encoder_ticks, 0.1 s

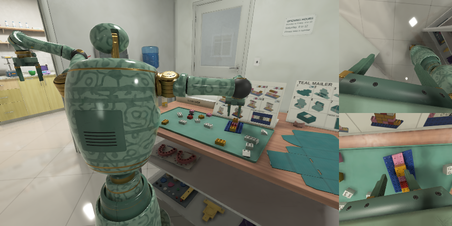R joints 118 100 -110 88 -125 103 -16, 351 -636 76, 1 -1 -100, -45 -89 0, 48. L joints 124 12 63 99 13 136 8, 251 580 335, 0 0 -100, 0 -100 0, 110. Torso joints 245. Base. Camera -642 -295 453, 94 7 -34, 7 -100 -2
3394,3180,794,3054,624,3223,1869,48,3457,2185,2763,3178,2196,3595,2144,110,245,0,0,2048

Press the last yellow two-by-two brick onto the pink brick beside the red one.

3388,3152,789,3108,632,3214,2010,48,3457,2186,2763,3178,2196,3595,2144,110,245,0,0,2048
